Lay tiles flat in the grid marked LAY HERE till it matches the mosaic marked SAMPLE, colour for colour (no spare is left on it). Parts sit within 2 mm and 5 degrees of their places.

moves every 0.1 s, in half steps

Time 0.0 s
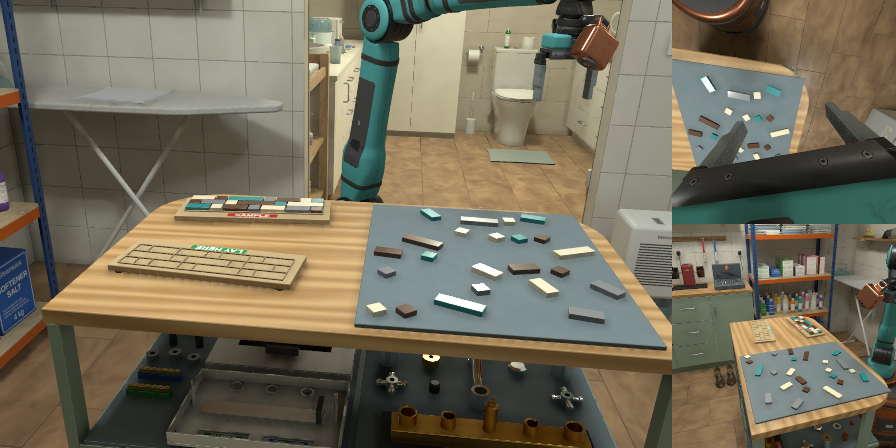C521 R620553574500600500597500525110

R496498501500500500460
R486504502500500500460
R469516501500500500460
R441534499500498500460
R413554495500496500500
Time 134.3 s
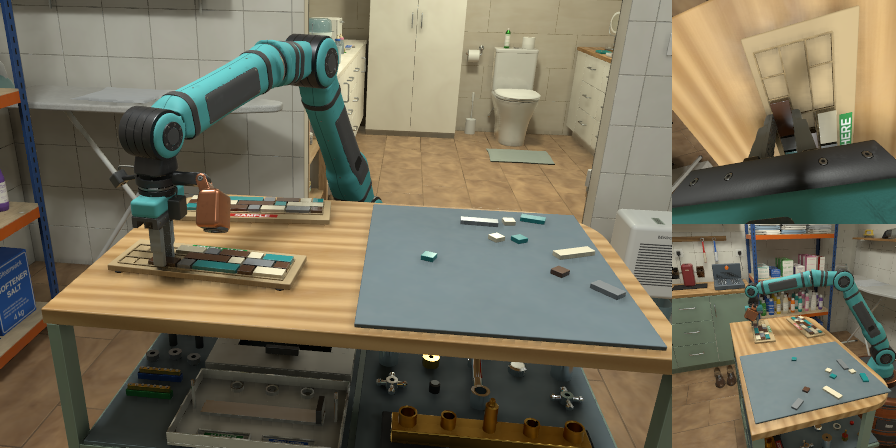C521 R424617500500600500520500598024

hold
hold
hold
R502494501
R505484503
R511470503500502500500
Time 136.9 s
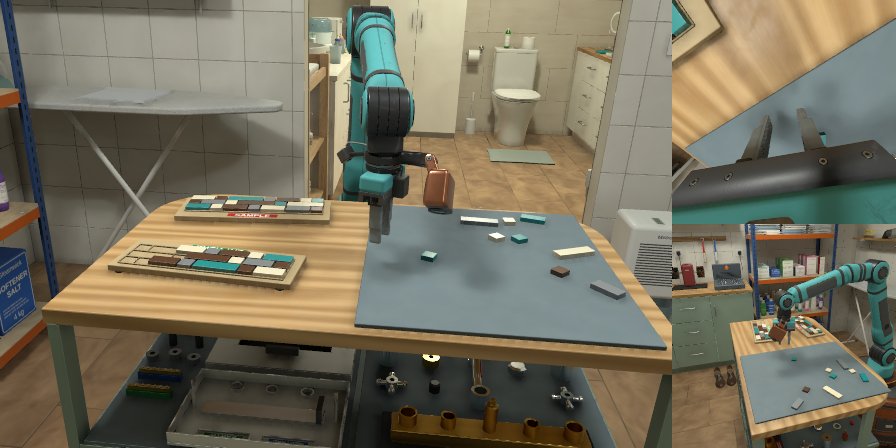C521 R524608511500600500543500590036

R624508516500508500500
R609518515500508500500
R576524510500508500500
R544526507499506498500
R518518503
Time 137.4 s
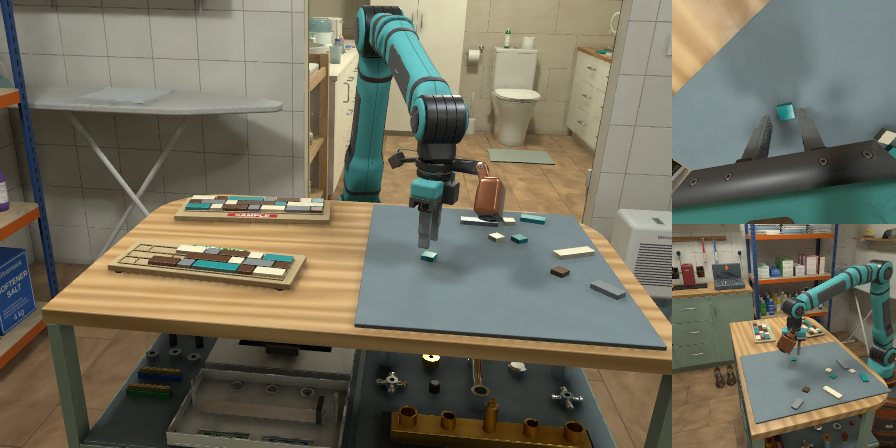C521 R545612513499600500548500588036

R505508503
R501500502
hold
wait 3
R498498501
hold
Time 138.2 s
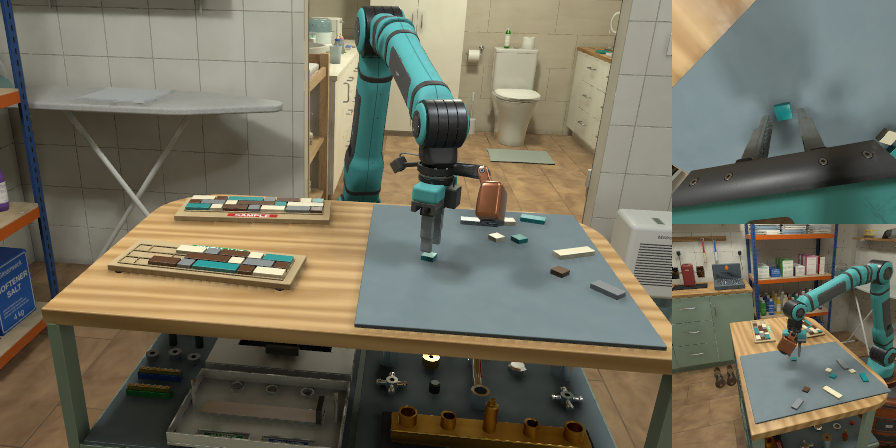C521 R546613513500600500549500587036

hold
hold
R499506502
R499516502
R499522502
R501518502
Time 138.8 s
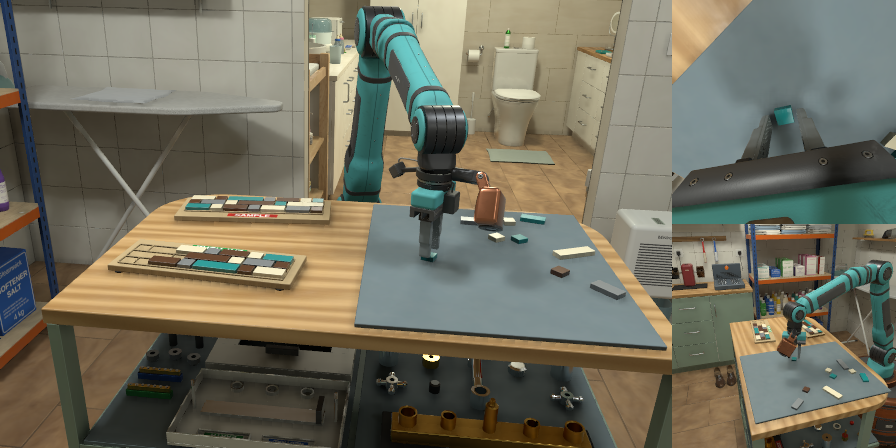C521 R545616513500600500549500587036

R501510502
hold
hold
R501498502500500500464
hold
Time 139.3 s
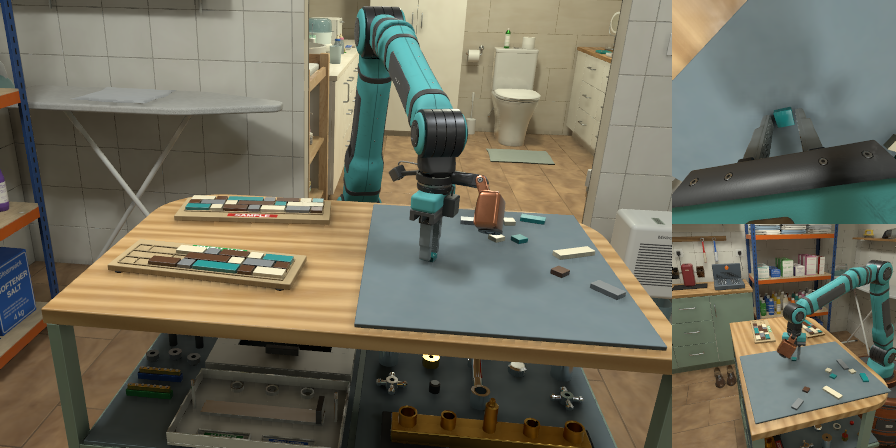C521 R545618513500600500549500587024

hold
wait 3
R499484502
R490470501500498500500
R464452498500496500500
R432444498500494500500
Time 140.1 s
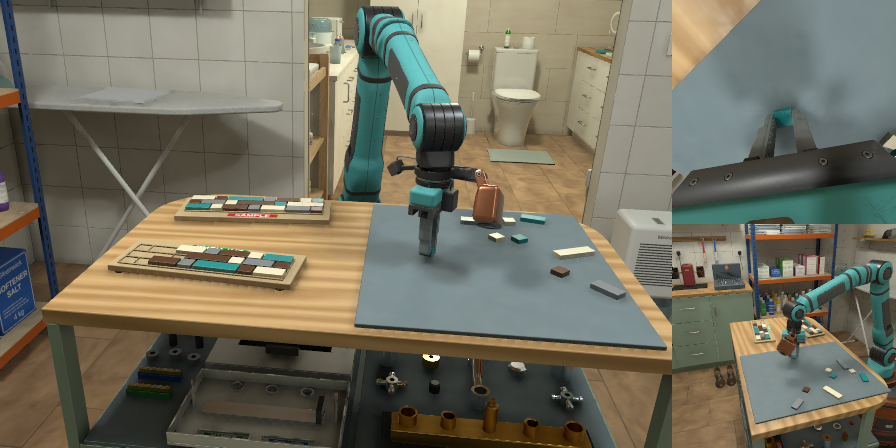C521 R544614513500600500548500588024

R400454495500492500500
R375470494500490500500
R364488492500490500500
R359494491501490502500
R357498491501490502500
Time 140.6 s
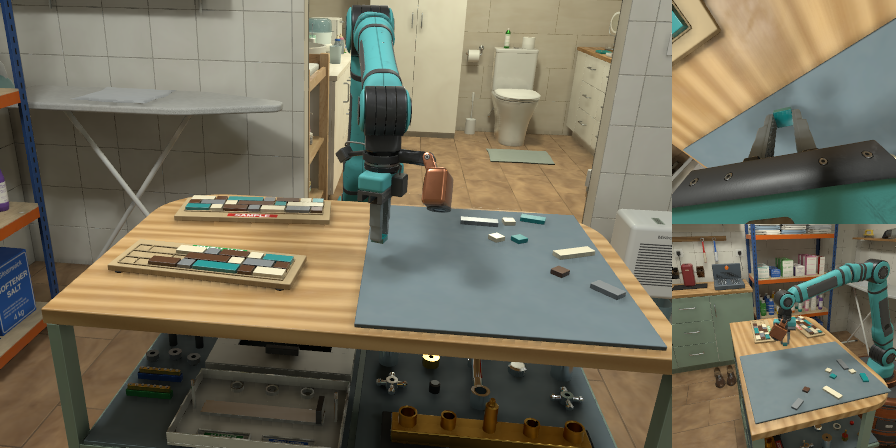C521 R518608511501600500542499591024

R357498491501490502500
R357498491498490501500
R360496493499490502500
R360496493499490502500
R360498493501490502500
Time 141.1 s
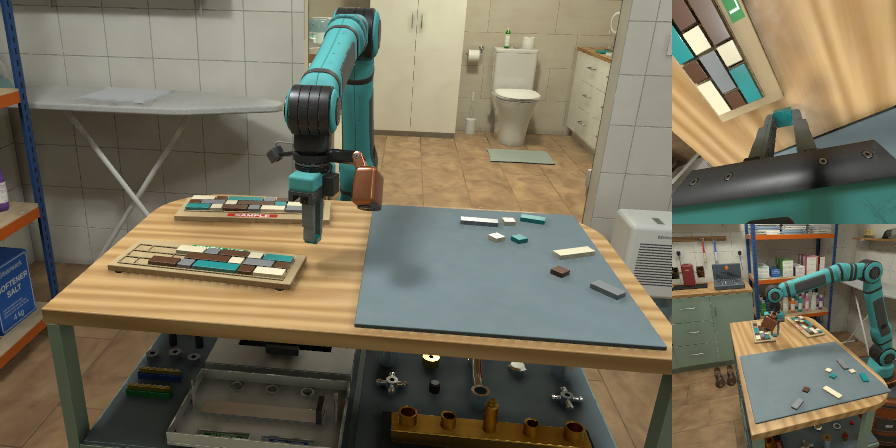C521 R487608509500600500535500594024

R359498491500492500500
R359496491500492500500
R360496493501490502500
R358498493501490502500
R360498493499490502500
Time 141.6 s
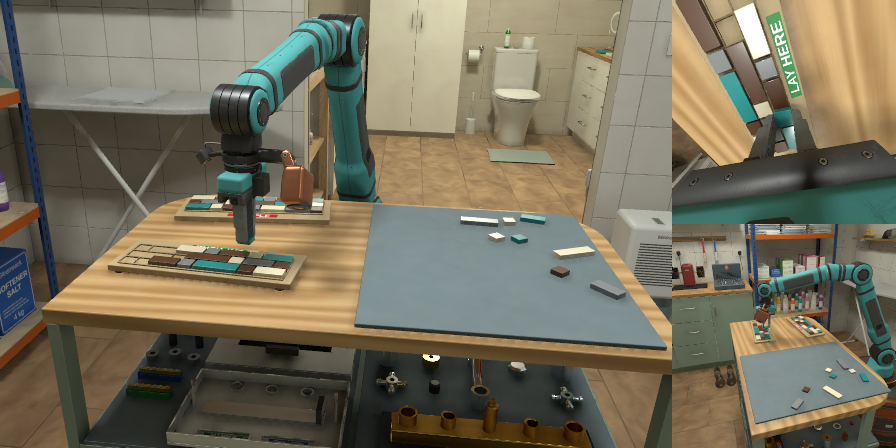C521 R457608507501600500528499596024

R362502492499490502500
R375506494499490502500
R392514495501490502500
R426518498
R458520498500494500500
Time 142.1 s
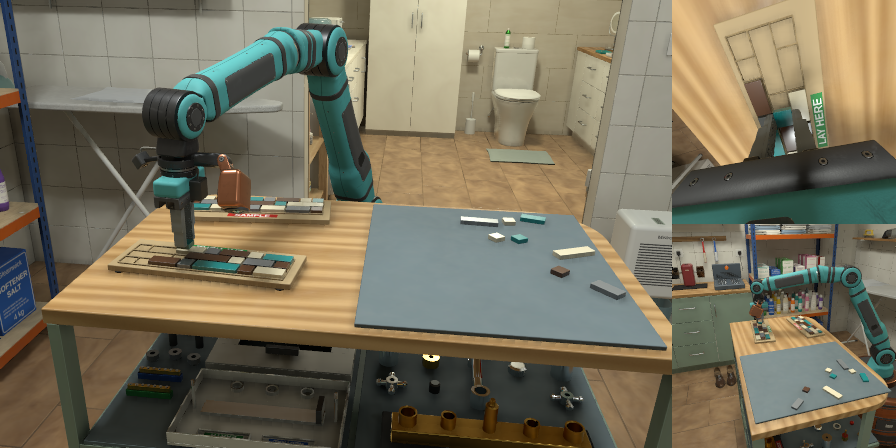C521 R431611506500600500521500598024

R485512500
hold
hold
hold
R501496502
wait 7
R503496503
hold
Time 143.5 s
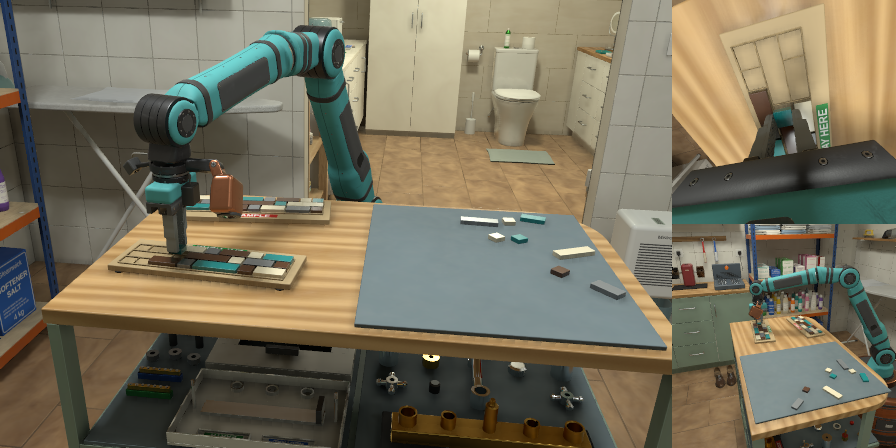C521 R429612506500600500519500598024

hold
R501504502
R501512502
R501516502
R501514502
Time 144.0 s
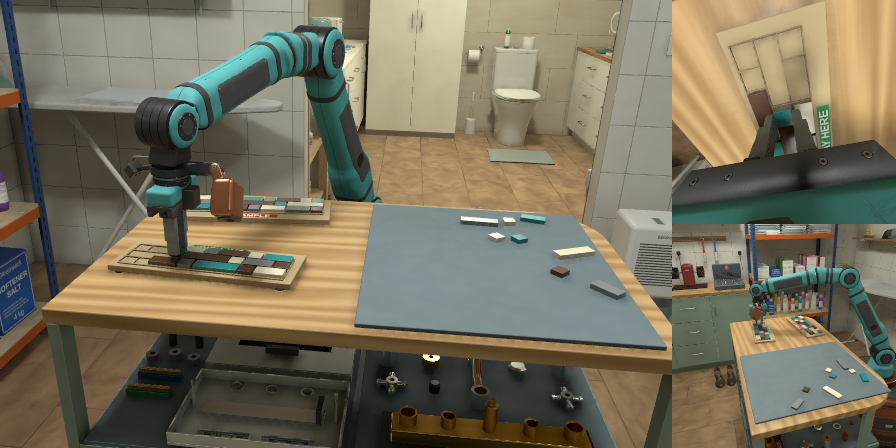C521 R429614506500600500519500598024

hold
hold
hold
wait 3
R501498502500500500512
hold
